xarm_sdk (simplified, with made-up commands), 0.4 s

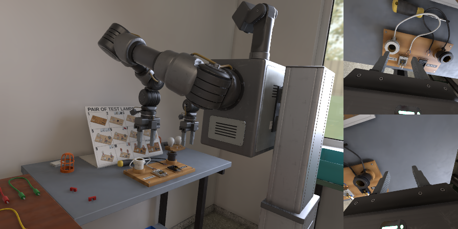R 480 -217 98, 0 0 -100, -1 -100 0, 60. L 463 107 135, 0 0 -100, -3 -100 0, 60. Base. Camera -284 787 403, 66 -74 -12, -73 -67 9
right.set_servo_cartesian([480.2, -217.1, 97.8, -179.9, 0.0, -0.8])
right.set_gripper_position(463)
left.set_servo_cartesian([463.2, 106.7, 135.3, 179.8, -0.2, -1.9])
left.set_gripper_position(463)
base.move(0.0, 0.0, 0.0)

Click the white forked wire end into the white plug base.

right.set_servo_cartesian([481.2, -217.8, 96.9, -179.8, 0.1, -0.8])
left.set_servo_cartesian([466.4, 64.2, 86.9, 180.1, 0.2, -3.4])
